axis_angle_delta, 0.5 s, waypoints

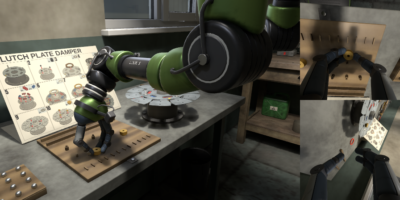R 431 -447 158, 50 70 -52, -2 61 80, 26, tips 0 -23 146, 12 21 147, -12 21 147. L 404 251 19, 0 0 -100, 3 100 0, 14, tips 0 14 145, 12 -17 147, -12 -16 146. Base. Camera -85 558 347, 64 -70 -32, -74 -67 -1

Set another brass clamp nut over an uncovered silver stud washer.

right position: 0.0 0.0 0.0; rotation: -0.81 -0.57 -0.12 0.2; gripper: 2.5; thumb: 0.0 0.0 0.0; index: 0.0 0.0 0.0; middle: 0.0 -0.1 -0.1
left position: -0.1 -8.1 5.4; rotation: 0.01 -0.01 -1.00 9.9; gripper: 0.0; thumb: 0.0 -1.1 -0.4; index: 0.0 1.1 -0.4; middle: 0.0 0.9 -0.3
base: 0.0 0.0 0.0
